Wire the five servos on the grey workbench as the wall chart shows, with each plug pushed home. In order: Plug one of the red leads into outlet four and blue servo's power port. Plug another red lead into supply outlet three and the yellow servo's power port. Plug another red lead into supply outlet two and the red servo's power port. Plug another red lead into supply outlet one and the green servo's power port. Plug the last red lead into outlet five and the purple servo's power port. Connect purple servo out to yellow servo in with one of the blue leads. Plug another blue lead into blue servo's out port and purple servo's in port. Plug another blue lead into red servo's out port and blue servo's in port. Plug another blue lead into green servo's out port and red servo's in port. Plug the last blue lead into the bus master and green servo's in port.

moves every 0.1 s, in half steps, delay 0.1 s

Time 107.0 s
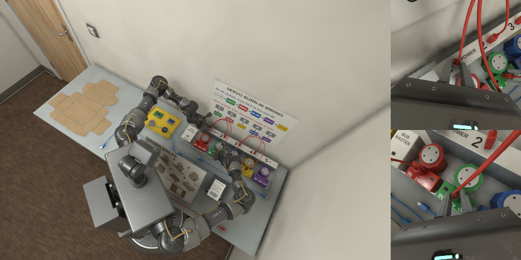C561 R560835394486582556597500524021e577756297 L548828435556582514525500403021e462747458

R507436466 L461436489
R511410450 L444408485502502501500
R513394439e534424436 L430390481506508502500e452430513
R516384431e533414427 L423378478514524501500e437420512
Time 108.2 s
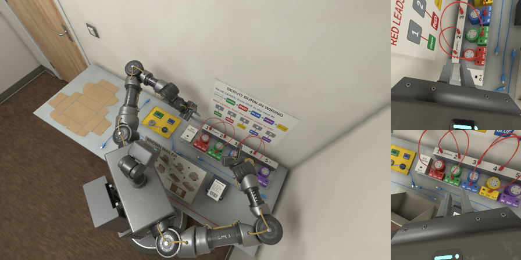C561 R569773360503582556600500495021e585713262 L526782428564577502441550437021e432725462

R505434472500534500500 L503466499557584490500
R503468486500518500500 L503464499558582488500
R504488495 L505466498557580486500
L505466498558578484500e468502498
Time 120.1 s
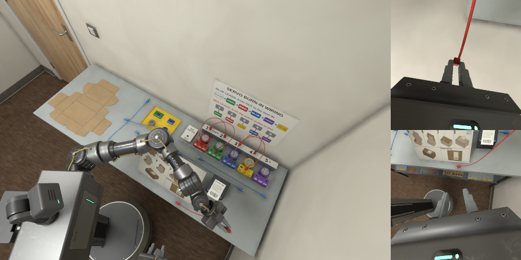C561 R480765250511582557598500482034e456712151 L552751267560558445568500574014e476711357

L399444555498512499500
L385470575
R500498504500502500500 L378478583e446476612
R503496510498508499500 L380482582e441476603
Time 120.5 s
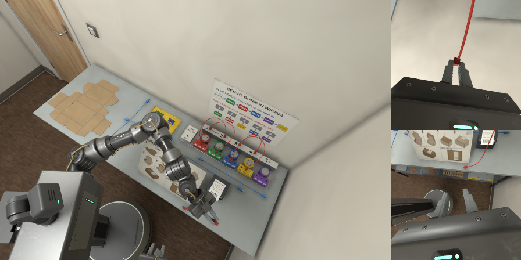C561 R480765250511582557598500482034e456712151 L535743277558557442571500570014e468706377

R510492519497520501500 L387482574e439476590
R520482538497538501500e521456555 L414476557
R531474557497556501500e529436584 L442468540
R535468569498566499500 L472460521
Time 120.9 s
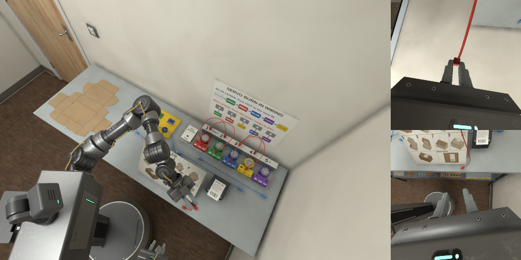C561 R482763255519583553594500465034e459705159 L515739290558557441571500570014e457702390

R536470568501566498500 L490452509
R527476551503552497500 L499440502
R518484531503536497500 L500426496
R508490512 L500402496
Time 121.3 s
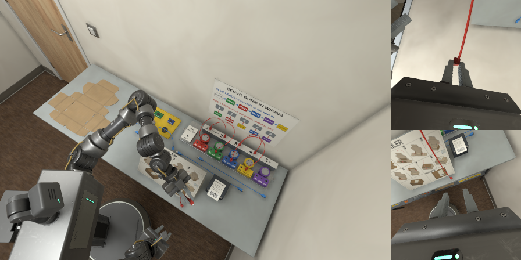C561 R488758267539582542573500432034e463694178 L513729292557558441571500570014e454696390

L500382496
L499366497e466428472
R498500499500500500500 L499362497
L500360500
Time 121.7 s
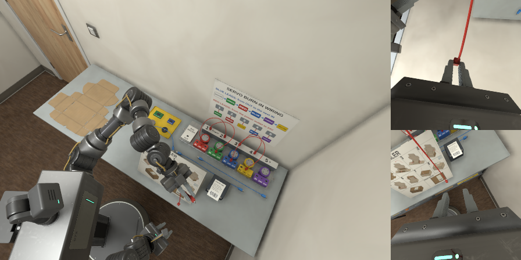C561 R489757267541582540570500429034e463693179 L513706291557558441572500570014e449683385

L500360500
L500360500
R500500500 L499360497
L498360495
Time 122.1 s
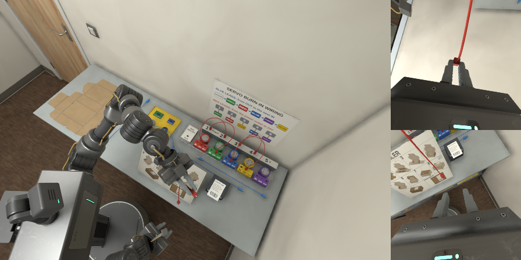C561 R489757267541582540570500429034e463693179 L513676292557558441572501570014e442670374

L498364489
L500384478
L501412470
L503448465
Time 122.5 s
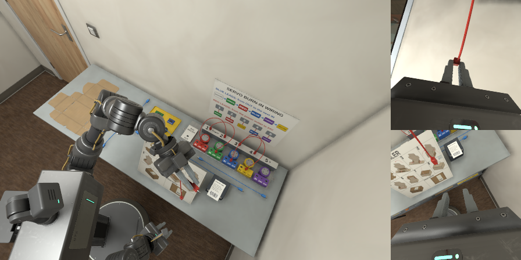C561 R489757267541582540570500429034e463693179 L513656289556558441572501569014e434658353

L504476463
L503494465
L502500467
L501500464
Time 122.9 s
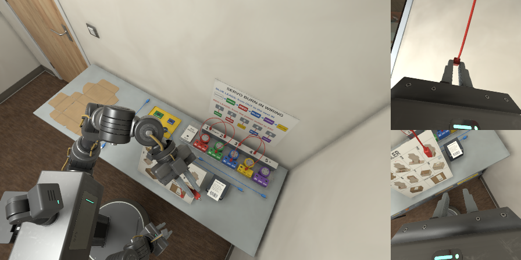C561 R489757267541582540570500429034e463693179 L513651281557558441571500570014e433656343

L500500461
L501500460
L501500460
L501500464
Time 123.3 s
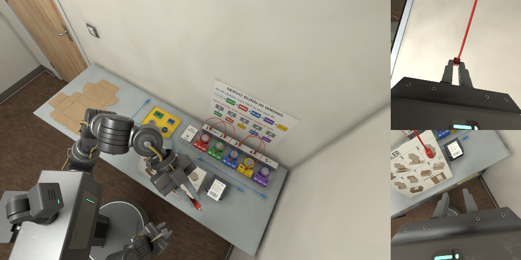C561 R489757267541582540570500429034e463693179 L513651275557558441572500570014e433656336

L500500466
L499498474
L498498482
hold
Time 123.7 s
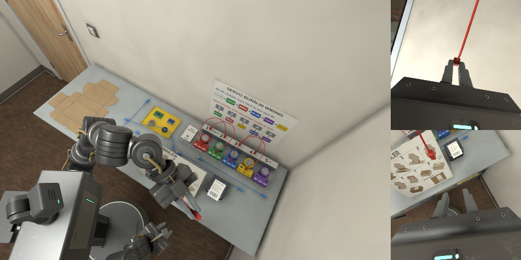C561 R489757267541582540570500429034e463693179 L513651269557558441572500570014e433657331

L501500498
hold
hold
hold
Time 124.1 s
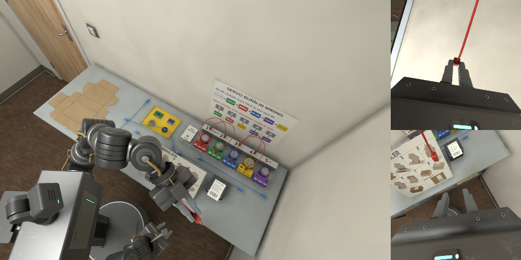C561 R489757267541582540570500429034e463693179 L513651268557558441572500570014e433657330

L498500499
hold
hold
hold
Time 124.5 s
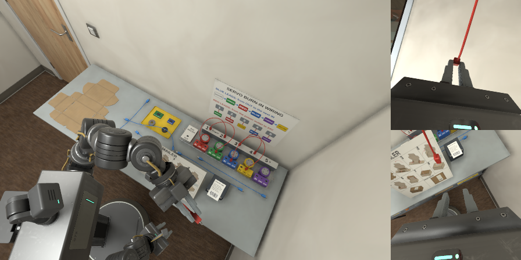C561 R489757267541582540570500429034e463693179 L513651268557558441572500570014e433657330

hold
hold
hold
hold
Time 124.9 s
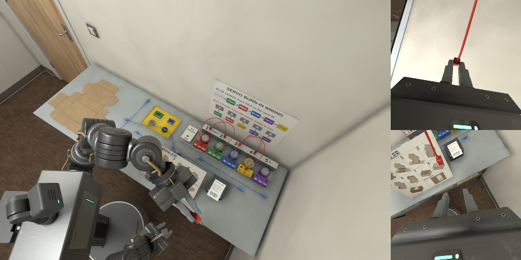C561 R489757267541582540570500429034e463693179 L513651268557558441572500570014e433657330

hold
hold
hold
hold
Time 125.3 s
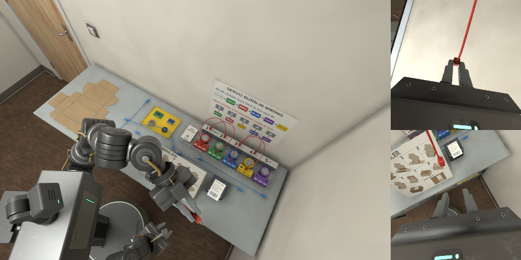C561 R489757267541582540570500429034e463693179 L513651268557558441572500570014e433657330

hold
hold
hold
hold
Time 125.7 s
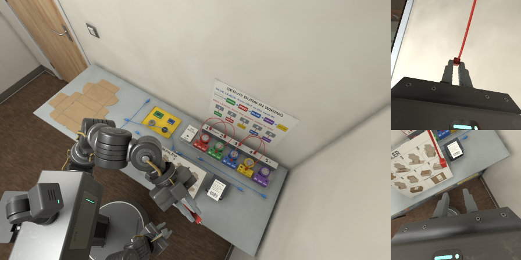C561 R489757267541582540570500429034e463693179 L513651268557558441572500570014e433657330

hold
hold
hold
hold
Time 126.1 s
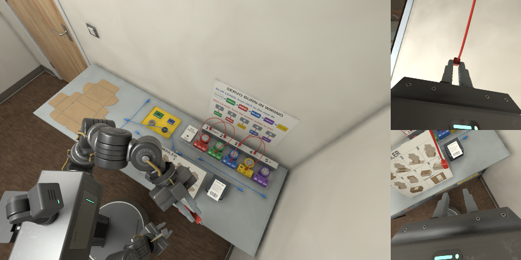C561 R489757267541582540570500429034e463693179 L513651268557558441572500570014e433657330

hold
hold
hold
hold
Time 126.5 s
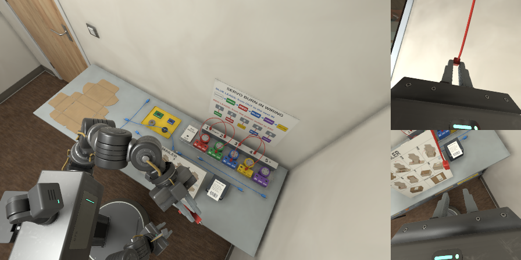C561 R489757267541582540570500429034e463693179 L513651268557558441572500570014e433657330

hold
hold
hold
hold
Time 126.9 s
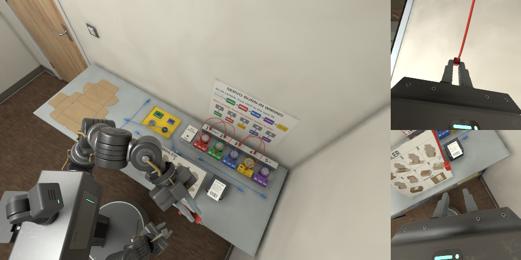C561 R489757267541582540570500429034e463693179 L513651268557558441572500570014e433657330

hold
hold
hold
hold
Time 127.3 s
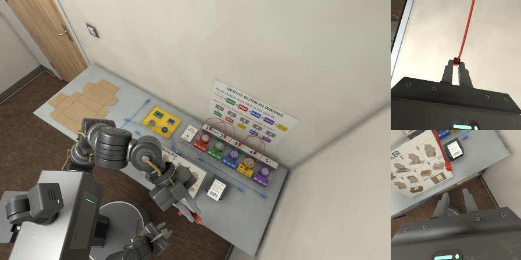C561 R489757267541582540570500429034e463693179 L513651268557558441572500570014e433657330

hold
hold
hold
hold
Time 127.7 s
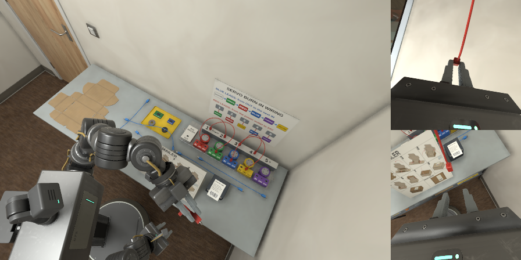C561 R489757267541582540570500429034e463693179 L513651268557558441572500570014e433657330

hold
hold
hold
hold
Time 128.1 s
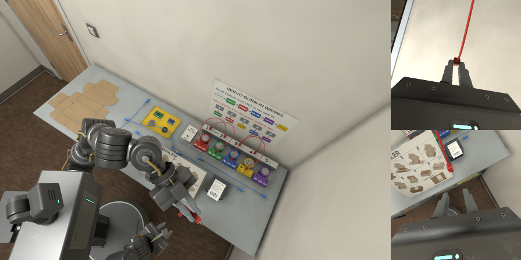C561 R489757267541582540570500429034e463693179 L513651268557558441572500570014e433657330

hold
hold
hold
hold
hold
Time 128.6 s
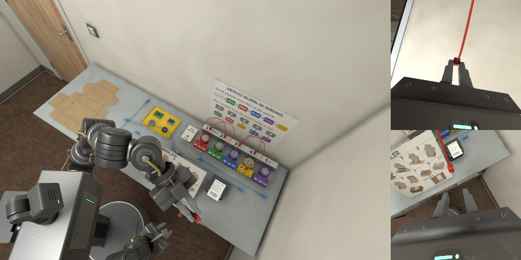C561 R489757267541582540570500429034e463693179 L513651268557558441572500570014e433657330

R506502507500502500500
R515506517
R529514535500504500500
R543520549500506500500
R553522557500506500500
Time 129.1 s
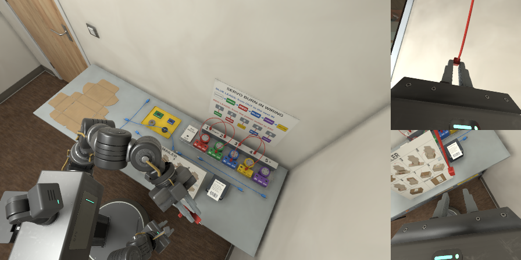C561 R492759271542582539569500427034e467695186 L513651268557558442572500570014e433657330

R554520555500504500500
R542514542
R527508525e507504526
R512502509501502498500
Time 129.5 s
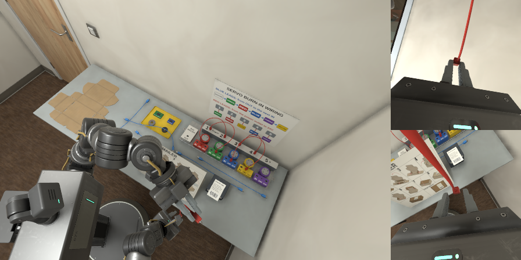C561 R502762281542582538567500426034e470698195 L514651268557558441571500570014e433657330

hold
hold
hold
hold
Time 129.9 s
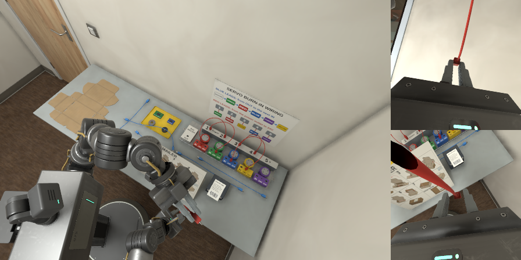C561 R502762282543582538566500425034e470698195 L513651268557558441572500570014e433657330

hold
R500500500500500500466
hold
hold
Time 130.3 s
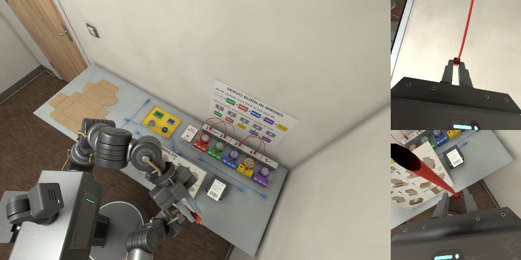C561 R503762282543582538566500425022e470698195 L513651268557558441572500570014e433657330

hold
hold
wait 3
B500500503
B500500513
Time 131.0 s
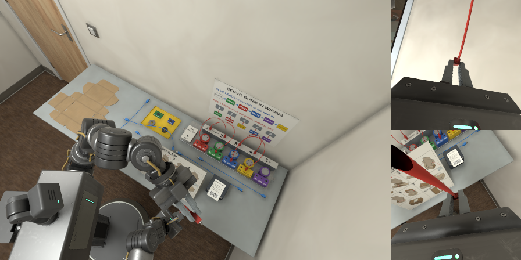C561 R503762282543582538566500425014e470698195 L513651268557558442571500570014e433657330

B500500527
R498500506 L500500506 B500500541
B500500554
B500500565
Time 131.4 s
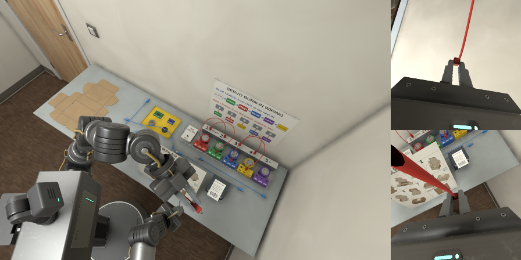C561 R501762293540582542573500431014e478698207 L513651280562558447565500576014e427657337

L498498506 B500500571
R499498502 B500500575
L498498499 B500500576
R498498499500498500500 B500500576
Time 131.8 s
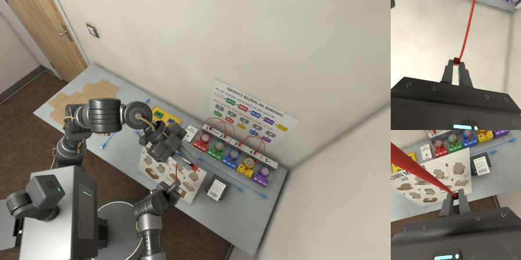C561 R494762321530582549585500448014e490698232 L509651311572558461548500588014e412657348

L497500501 B500500571
R500500500 B500500565
B500500554
L500500496 B500500542
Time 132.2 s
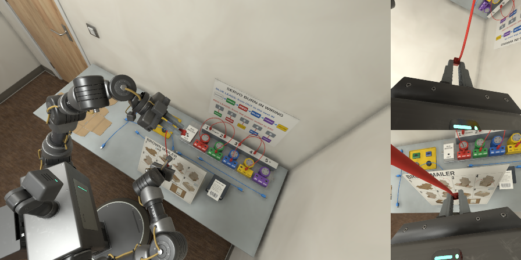C561 R482762345519582554594500467014e496698256 L498651339578557476529500596014e397657355

L503500493 B500500529
R502500494 B500500515
R502500494502502501500 L505500493 B503500502
B511500492
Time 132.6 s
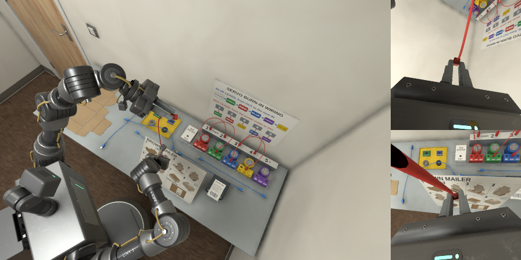C561 R477762353515582555596500474014e497698263 L493651348580557482522500597014e393657357

B522500484
B532499478
R511504504 L513506505 B541499472
R510504502 B550499467
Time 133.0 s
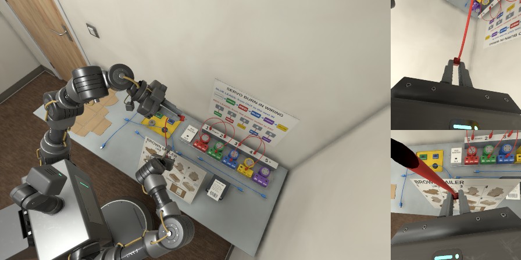C561 R489762352519582555595500468014e507698261 L505650346579557478527500596014e409657361

B557498463
B562498458
R501500496 L503500497 B567497455
B570497454
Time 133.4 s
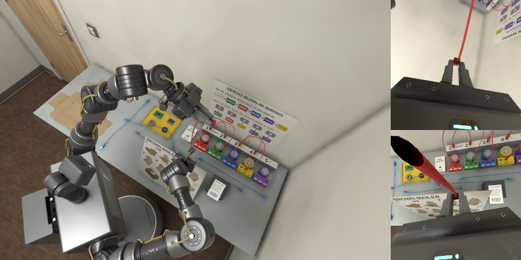C561 R523762350525582552590500456014e527698257 L538651341575557468539500592014e441657368

B571497454
B571497455
B568497455
B563497458
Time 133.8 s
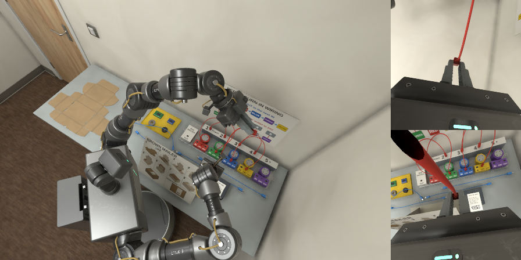C561 R554763343531582549584500446014e549698249 L569651333571558459550500587014e479657371

B558498462
B551498468
B544498472
R495498502 B535499477
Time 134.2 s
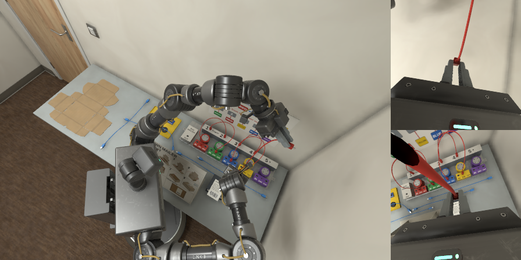C561 R581763334536582545578500437014e564698242 L595651322566558452559500581014e507657370

B525499485
L490496503 B514499492
R493496502
hold
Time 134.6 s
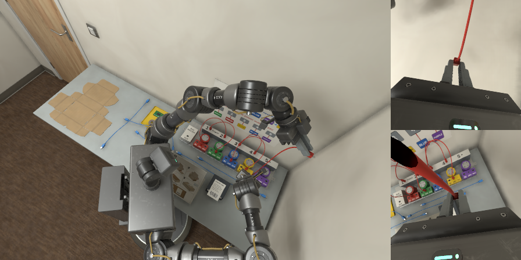C561 R592763330538582544575501434014e570698240 L605651318564558449562500578014e516657370

hold
hold
hold
hold
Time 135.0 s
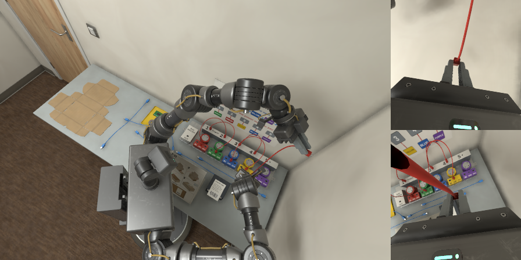C561 R590762330538582544575500434014e569698240 L603650318564557449562500578014e516657370

hold
hold
hold
hold
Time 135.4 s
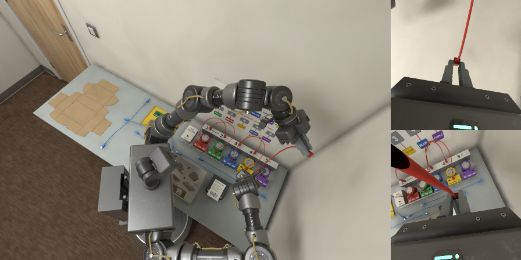C561 R591762330538582544575500434014e569698240 L603651318564558449562500578014e516657370

hold
L508516507495492507500
L513536516488482515500
L523570530474464528500e533522569
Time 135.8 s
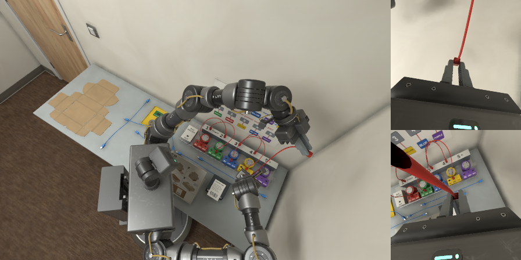C561 R591762330538582544575500434014e569698240 L604652318564558450560503580014e517658372

L532598545463448539500e541534589
L540620556455436545500e547542595
L544630558452432546500e549550583
L545632556450428545500e545552571
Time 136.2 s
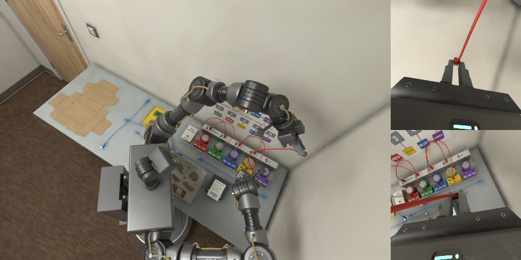C561 R591763330538582543575500434014e569698240 L610671327565563457525536590014e526665389

L544632553451426543500e546556559
L543630555452424541500e545556550
L542630557451424539500e541556544
L542630557449422536500e539558537
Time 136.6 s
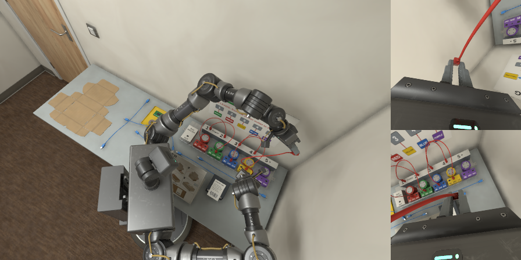C561 R591762330538582544575500434014e569698240 L619697337565569468469562572014e534676399

L542632557450420534500e537558532
L543630555452420531500e537558527
R503500499 L543628555453418527500e536562523
R515508499500498500500 L543630555453418522500e540572520
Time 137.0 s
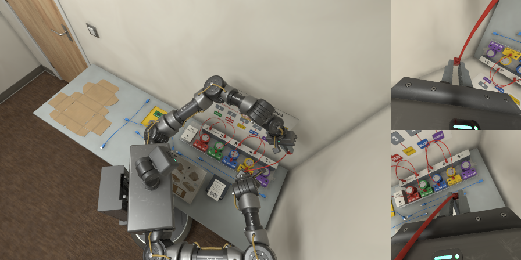C561 R591762330538582543575500434014e569698240 L627722349564574479429567522014e542687405

R538518502500494500500 L542628557453416521500
R574536503499488502500 L544630558452416518500
R606552505499484502500 L545630556453414516500
R624572507500482500500e527570508 L544634553452414513500
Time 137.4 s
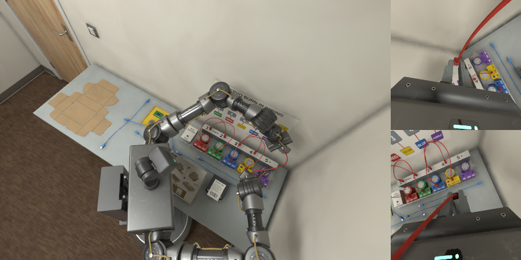C561 R600767331535582545579500438014e573706239 L635747360562578490426554460014e549703407

R622586511501482498500e525574523 L542632551453412510500
R608602520501484498500e523578539 L537636549454410508500
R590616528501488498500e520586553 L533638543455408504500
R567626539e515590566 L529642535457414500500
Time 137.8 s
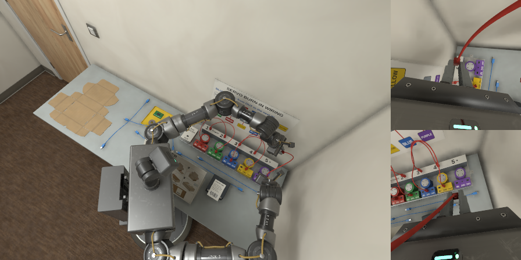C561 R624787335529582549586501448014e577720246 L644776370559581503469526408014e556720406

R548634547e508592574 L526644527462420498500
R537636553 L522646519468434498500
R533636554 L519646512475446497500
R527632547 L517640507482464495500
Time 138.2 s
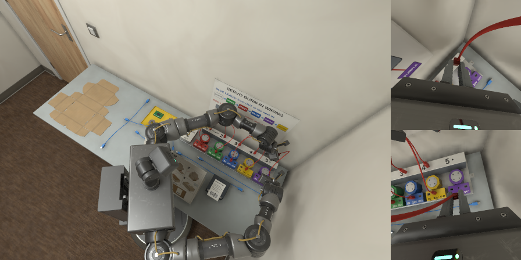C561 R632809343528582549586501449014e577739261 L648801375556582512511507401014e560740401

R521622540 L514624503491478496500
R513590527 L508588501
R505556515 L503552499498498499500
R500524504500500500500 L501520498
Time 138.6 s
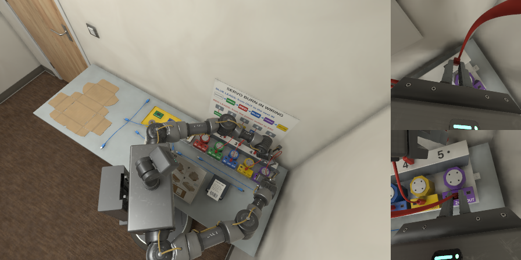C561 R636831349529582549586500449014e573753274 L650823376555582515525500403014e560752397

hold
hold
hold
hold
R500500500 L500500500501500496500
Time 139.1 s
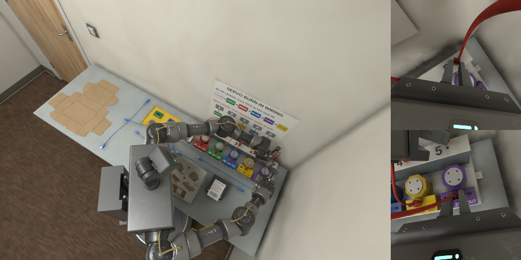C561 R636833350529582549586500449014e572754275 L650825376555582514525500403014e560753397

R501504503 L500500500504500489500
R503506503501500498500 L500504500505500487500
L499506502
R502504501 L499508502499500497500
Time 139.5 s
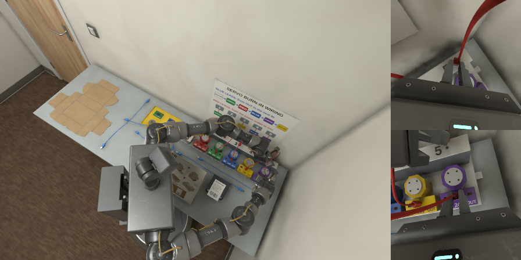C561 R636833350529582549586500449014e572755276 L650825376560578516525501403014e559755399

R500506500 L498508499
R498510499 L499510497
R498510499 L500510500
R500512500 L500512500
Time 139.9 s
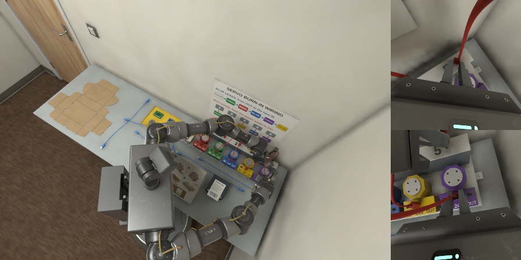C561 R636834350529582549586500449014e571756276 L650827376560578516525500403014e559756399

R500514500 L501514498
R500516500 L501516498
R500518500 L501518498
R500522500 L501522498
